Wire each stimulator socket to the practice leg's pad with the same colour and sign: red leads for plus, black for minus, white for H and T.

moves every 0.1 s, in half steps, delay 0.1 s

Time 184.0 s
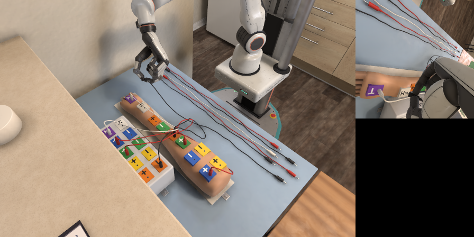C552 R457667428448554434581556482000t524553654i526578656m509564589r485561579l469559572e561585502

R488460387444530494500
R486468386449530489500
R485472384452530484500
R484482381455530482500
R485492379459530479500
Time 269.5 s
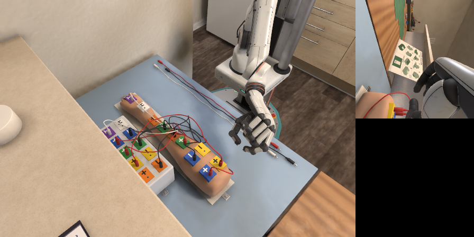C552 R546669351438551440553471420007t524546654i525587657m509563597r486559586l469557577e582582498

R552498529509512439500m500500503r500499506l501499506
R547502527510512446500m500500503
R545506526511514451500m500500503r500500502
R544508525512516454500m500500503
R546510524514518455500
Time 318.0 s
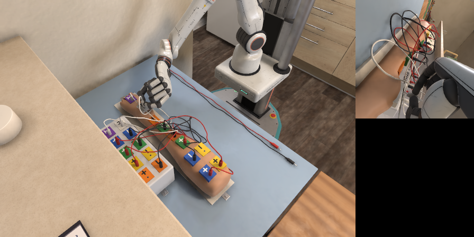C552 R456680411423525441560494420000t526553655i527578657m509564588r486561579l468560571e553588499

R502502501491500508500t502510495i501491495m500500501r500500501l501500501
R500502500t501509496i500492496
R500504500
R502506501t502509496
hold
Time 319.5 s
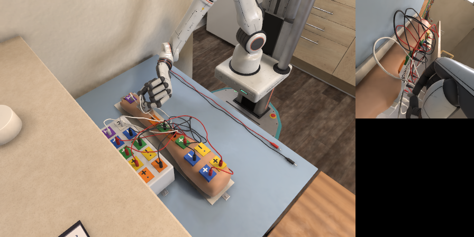C552 R456680411422518440560492420000t526553655i527578657m509564588r485561579l469560572e550589498

Ri500492496r500500499
Rm500499501l501500501
hold
hold
R501500498504500505500
R501500498509500508500
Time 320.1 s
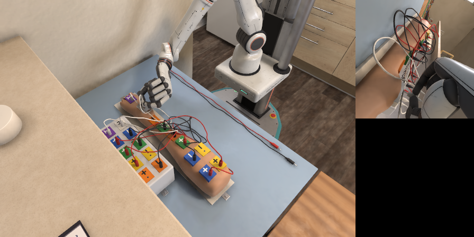C552 R456680411422518440560493420000t526553655i526578657m509564588r485561579l468560572e550589498

R500502500
R502504501
R502506501r500500501
R502506501
hold
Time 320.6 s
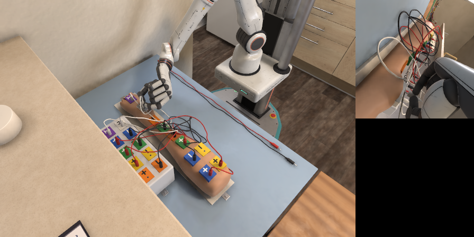C552 R456681411422518440560498420000t526553655i526578657m509564588r486561579l468560572e551589498

Rt502511495i502490495
Rt502513494i502489494
Rt503515492i503487492
Rt503517491i503484491
R502496501t504519490i504482490
R501490503
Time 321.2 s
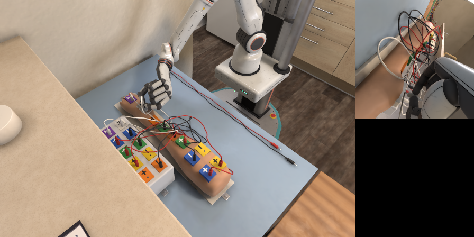C552 R456681411422518440560498420000t525553655i526578657m509564588r486561580l468560572e551589498

Rt503518491i503484491r500500499
R502494501t502514493i502489494m500501499l500500499
Rt501509495i501493496r500501498
Ri499492495r500501499
Rm500500501l501500500
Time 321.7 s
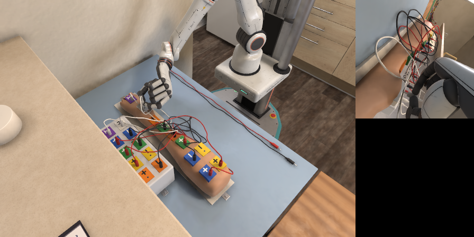C552 R456680411422518440560498420000t526553655i526578657m509565588r486561579l468560571e552589498

hold
hold
R502498501506500497500
R503498504516500493500
R503496504522500489500t502511495r500499501l501500501
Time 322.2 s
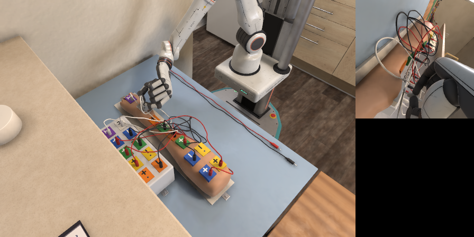C552 R456680411422521441560499420000t525552655i526578657m509565588r486562578l468560571e553588498

R503498504523500488500t502513493i502489494
R503498504517500491500t502514493i502487493
R503502502t503515492i503487492
R502506501t502511494i502491495r499501499l500500499
R502508501t501509495i501493496
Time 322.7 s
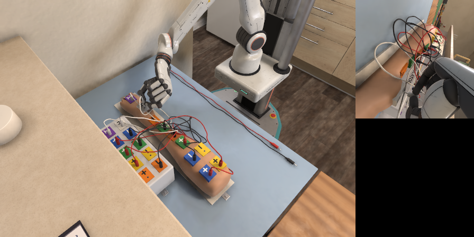C552 R457681412424534445561506421000t526553655i526578657m509565588r486561580l469560572e558586500

Rt501510495i501491496
Rt502512494i502489494l501500501
Rt503514493i503487493
Rt503516492i503485492
Rt503518490i503483490
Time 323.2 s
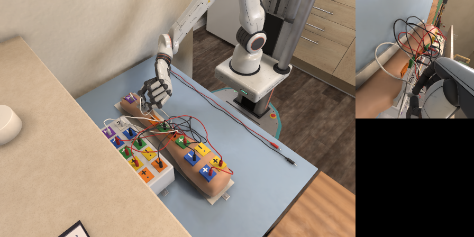C552 R457681412424534445560506421000t525553654i527578657m509565589r485562579l468560572e558586500

Rt504519490
hold
Ri502482489
R501506503
hold
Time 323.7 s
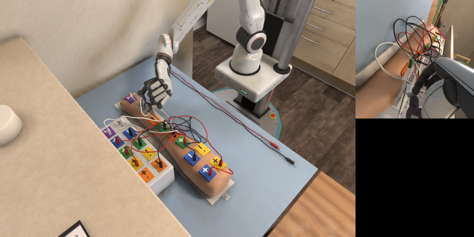C552 R457681412424534445560506421000t525553655i526578657m509565589r485562579l468560572e558586500

hold
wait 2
R502498501
R502492501
R500492500
R500494500t503515492i503486493l501500500
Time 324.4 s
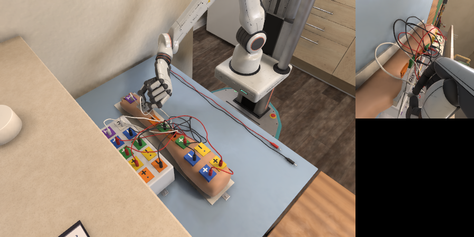C552 R457681412424535445561506421000t526553655i526578657m509565589r485562579l468560572e558586500

Rt502511494i502491495m500500499r500500499l500500499
R502498501t501509495i501493496
Rt501509495
Rm500500501l501500501
hold
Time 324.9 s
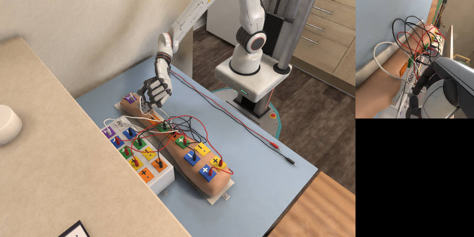C552 R457680412424534445561506421000t526553655i526578657m509565588r485562578l468560571e559586500

hold
hold
R503500499491500504500
R505502498484500507500
R504506500487502507500t502510495i502491496r500500501
R502504501t501509495i501492496
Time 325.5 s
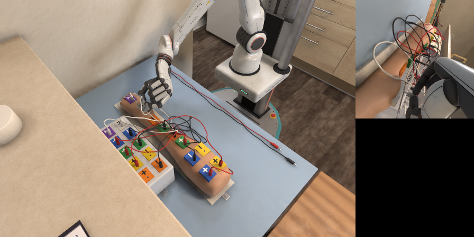C552 R457681411423529443560503420000t526553655i526578657m509565589r485562579l468560572e557587499

R502506501
R500504500
R500504500t502510495i502491496
Rt502512494i502489495
Rt503514493i503488494
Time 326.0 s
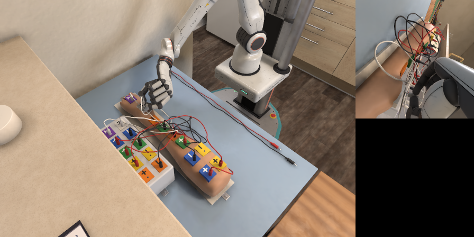C552 R457681411422527443560502420000t525553654i526578657m509565589r486562580l468560572e556587499

Rt503516492i503486492
Rt503518490i503483490
R501498503t503519489i502482489
R501492503
Rt503517491i502484491r500500499
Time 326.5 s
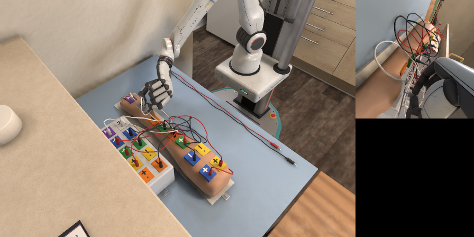C552 R457681411423527443560502420000t525553654i527578657m509565589r486562580l468560572e556587499

R502494501t502513493i501488493m500500499l501500499
Rt502509495i502491495
Rt502508496i502492496
hold
Rm500500501l500500501
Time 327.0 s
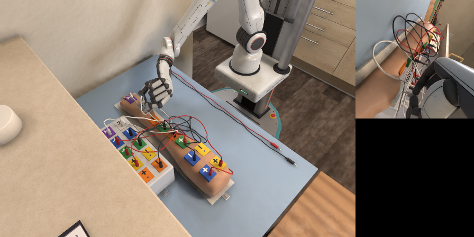C552 R457680411423527443560502420000t526553654i526578657m509565588r486561579l469560571e557587499

hold
hold
hold
R495500504497500496500
R490502506494500494500
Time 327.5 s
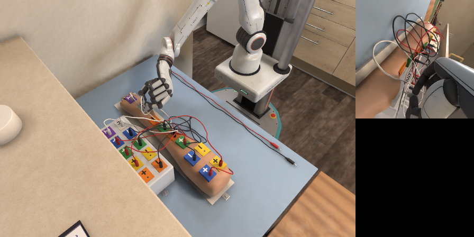C552 R457680411423527443560501420000t526553655i527578657m509565589r486562579l468560572e557587499

hold
R499504502
R502504501
R502508501
Rt501510495l501500500
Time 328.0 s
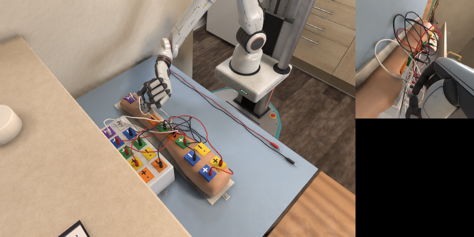C552 R456681412423527442560498420000t526553655i527578657m509565589r486562579l468560572e554588499

Rt502512494i501490495
Rt503514493i502488493
Rt503516492i503486492
Rt503518490i503483490
R499498502t503519489i502482489
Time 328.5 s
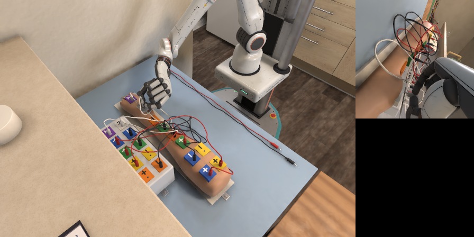C552 R456681412423527442560498420000t526554654i529579657m509565589r486562579l468560572e554588499

R500492504i500481488
R500492504t503518490
Rt503517491i501483490
Rt502512493i501488493m500500499
Rt502508495i500492495r500501499l500500499
